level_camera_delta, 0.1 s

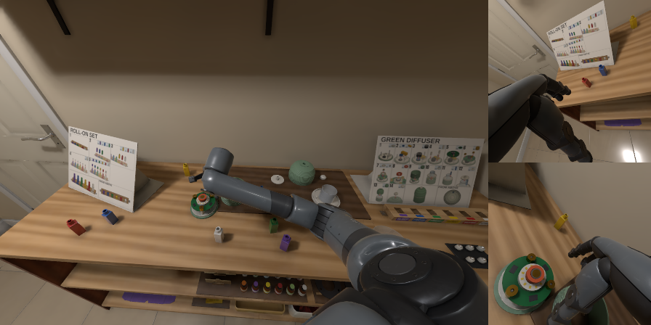R -130 499 481, 1 100 1, -42 0 91, 72, tips 17 -13 122, 29 106 124, 6 44 75, -13 40 66. L -547 321 72, -1 100 -1, 43 -1 -90, 96, tips 17 13 122, 29 -106 123, 6 -107 125, -18 -107 121. Base. Head -25 38. Camera 612, 0 62 79, 100 0 0

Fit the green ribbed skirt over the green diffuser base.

R545498522499500500501t500500500i500500500m500499500r500500500 L501500500500500500500 E501500
